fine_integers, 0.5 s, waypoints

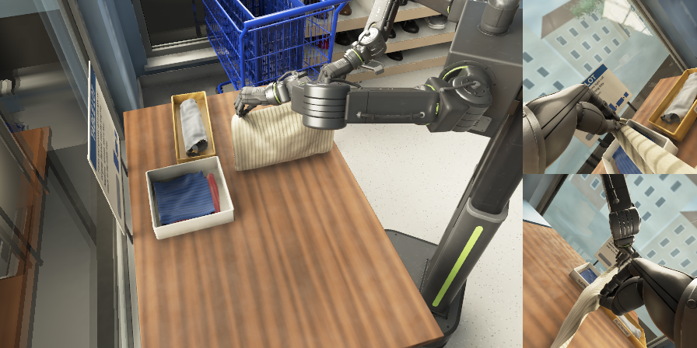R 433 32 1102, 26 33 -91, 56 72 42, 0, tips 12 28 104, 18 39 104, 4 41 107, -11 38 102, -23 40 92. L 633 200 1103, 46 12 -88, -85 -23 -47, 0, tips 12 -29 106, 18 -39 104, 4 -41 106, -11 -38 102, -23 -40 92. Base. Camera 127 1059 1906, 31 -60 -74, -90 -43 -3
43286,3226,110157,9532,27808,6049,0,1247,2773,10381,1811,3904,10448,408,4122,10701,-1071,3822,10241,-2323,3982,9222,63262,19955,110268,-21592,16577,-4170,0,1230,-2915,10615,1850,-3918,10449,376,-4056,10597,-1051,-3813,10171,-2306,-4007,9170,0,0,0

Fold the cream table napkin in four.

40213,6684,106790,9518,28136,5829,6,1506,4591,9712,1554,2831,9920,423,3202,10193,-1068,3811,10235,-2326,3977,9221,60493,23609,106862,-21663,16671,-3975,0,1461,-5615,9581,1614,-2905,9980,410,-3385,10223,-1049,-3842,10167,-2305,-4075,9169,-7,0,-1
